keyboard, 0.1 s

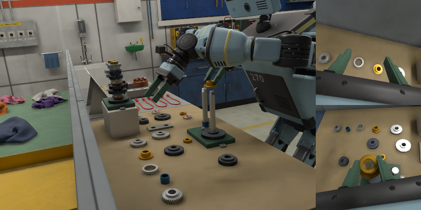R 198 217 1117, -58 70 -40, -58 -1 82, 37. L -37 212 909, -67 71 -21, -31 -1 95, 74. Base. Camera 475, -2 26 97, 100 8 0

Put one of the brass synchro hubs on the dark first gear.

R> f1 x13 L> a7 f20 s8
